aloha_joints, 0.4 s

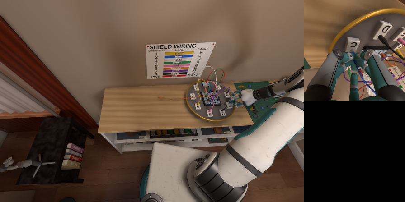R joints 39 48 91 36 52 -128, 573 -258 105, 22 42 -88, 39 79 47, 5, tips 0 -11 143, 10 -3 142, 6 8 142, -7 8 142, -10 -3 142. Torso joints 732. Base. Camera 11 196 865, 53 9 -85, 16 -99 0
[0.673, 0.834, 1.595, 0.632, 0.912, -2.227, 0.03, 0.000, -0.011, 0.143, 0.010, -0.003, 0.142, 0.006, 0.008, 0.142, -0.007, 0.008, 0.142, -0.010, -0.003, 0.142, 0.732, 0.000, 0.000, 0.000]

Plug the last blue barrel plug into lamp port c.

[0.670, 0.865, 1.586, 0.643, 0.894, -2.241, 0.06, 0.000, 0.007, 0.131, -0.014, 0.005, 0.123, -0.010, -0.013, 0.122, 0.010, -0.013, 0.122, 0.015, 0.005, 0.123, 0.732, 0.000, 0.000, 0.000]
